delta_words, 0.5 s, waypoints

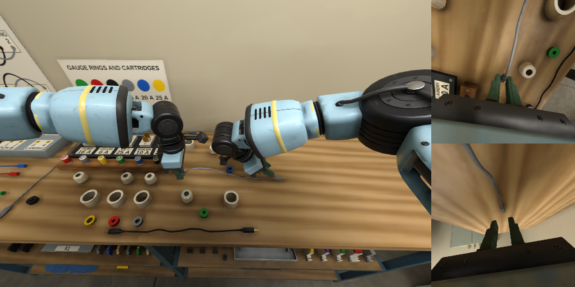R 179 399 314, 73 68 5, -7 0 100, 23. L -117 399 297, 0 100 -1, 6 -1 -100, 12. Base. Head 0 42. Camera 465, 0 67 74, 100 0 0

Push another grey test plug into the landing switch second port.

R left 1 down 13 tipaway 0 L right 0 tipaway 0 close 12 B500500500 E500500
